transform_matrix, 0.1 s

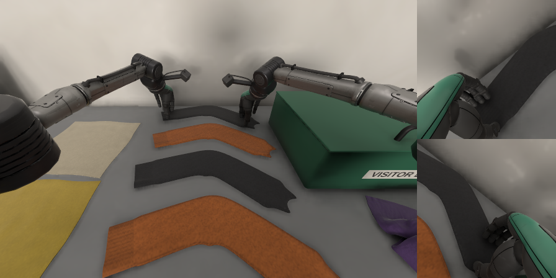R 776 -138 17, -1 1 -100, 100 1 0, 44, tips 15 18 124, 21 76 126, 4 76 125, -12 77 122, -28 79 109. L 821 157 21, 1 2 -100, -100 -1 -1, 44, tips 15 -18 124, 21 -76 125, 4 -77 125, -12 -77 121, -28 -79 109. Base. Head 0 17. Camera 250 0 324, 79 0 -61, 0 -100 0
right matrix: -0.008 1.000 -0.005 0.776 1.000 0.008 0.006 -0.138 0.006 -0.005 -1.000 0.017; gripper: 0.044; thumb: 0.015 0.018 0.124; index: 0.021 0.076 0.126; middle: 0.004 0.076 0.125; ring: -0.012 0.077 0.122; little: -0.028 0.079 0.109
left matrix: 0.005 -1.000 0.007 0.821 -1.000 -0.005 0.022 0.157 -0.022 -0.007 -1.000 0.021; gripper: 0.044; thumb: 0.015 -0.018 0.124; index: 0.021 -0.076 0.125; middle: 0.004 -0.077 0.125; ring: -0.012 -0.077 0.121; little: -0.028 -0.079 0.109
base: 0.000 0.000 0.000
head: -0.001 0.300

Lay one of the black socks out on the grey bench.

right matrix: -0.008 1.000 -0.006 0.776 1.000 0.008 0.006 -0.138 0.006 -0.006 -1.000 0.016; thumb: 0.015 0.017 0.125; index: 0.021 0.077 0.126
left matrix: 0.005 -1.000 0.007 0.821 -1.000 -0.005 0.022 0.157 -0.022 -0.007 -1.000 0.019; ring: -0.012 -0.076 0.121; little: -0.028 -0.078 0.109
